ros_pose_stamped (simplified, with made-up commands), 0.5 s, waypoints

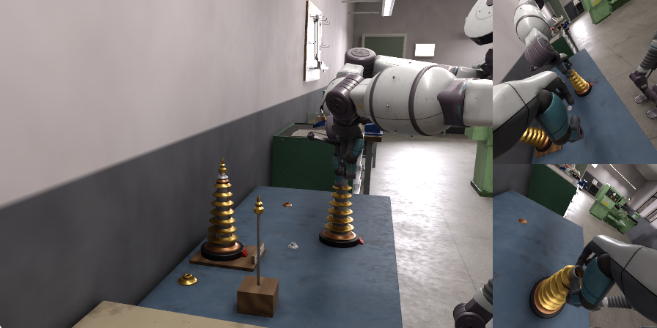R 541 -30 202, -1 -4 -100, -25 -97 4, 17, tips 24 32 133, 26 84 135, 9 55 79. L 505 311 315, 0 -3 -100, -11 99 -3, 16, tips 24 -33 134, 26 -84 135, 9 -54 93. Base. Camera 452 1531 603, 26 -94 -21, -96 -27 1
right_pose: {position: {x: 0.5406, y: -0.0301, z: 0.2023}, orientation: {x: 0.992, y: -0.124, z: -0.001, w: 0.019}}
right_gripper: {position: 0.0169}
right_thumb: {thumb_x: 0.0241, thumb_y: 0.0322, thumb_z: 0.1328}
right_index: {index_x: 0.0256, index_y: 0.0836, index_z: 0.1351}
right_middle: {middle_x: 0.0088, middle_y: 0.0553, middle_z: 0.0787}
left_pose: {position: {x: 0.5052, y: 0.3108, z: 0.3154}, orientation: {x: -0.055, y: 0.998, z: -0.015, w: 0.001}}
left_gripper: {position: 0.0158}
left_thumb: {thumb_x: 0.0240, thumb_y: -0.0328, thumb_z: 0.1336}
left_index: {index_x: 0.0259, index_y: -0.0840, index_z: 0.1351}
left_middle: {middle_x: 0.0087, middle_y: -0.0541, middle_z: 0.0927}
base: {forward: 0.0000, left: 0.0000, turn_left: 0.000}

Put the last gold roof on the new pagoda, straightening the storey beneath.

right_pose: {position: {x: 0.5405, y: -0.0301, z: 0.2021}, orientation: {x: 0.992, y: -0.124, z: -0.001, w: 0.019}}
right_gripper: {position: 0.0239}
right_thumb: {thumb_x: 0.0240, thumb_y: 0.0272, thumb_z: 0.1338}
right_index: {index_x: 0.0244, index_y: 0.0887, index_z: 0.1352}
right_middle: {middle_x: 0.0088, middle_y: 0.0536, middle_z: 0.0897}
left_pose: {position: {x: 0.5053, y: 0.3107, z: 0.3154}, orientation: {x: -0.055, y: 0.998, z: -0.015, w: 0.001}}
left_gripper: {position: 0.0159}
left_thumb: {thumb_x: 0.0239, thumb_y: -0.0329, thumb_z: 0.1336}
left_index: {index_x: 0.0255, index_y: -0.0845, index_z: 0.1351}
left_middle: {middle_x: 0.0087, middle_y: -0.0541, middle_z: 0.0928}
base: {forward: 0.0008, left: -0.0001, turn_left: 0.000}
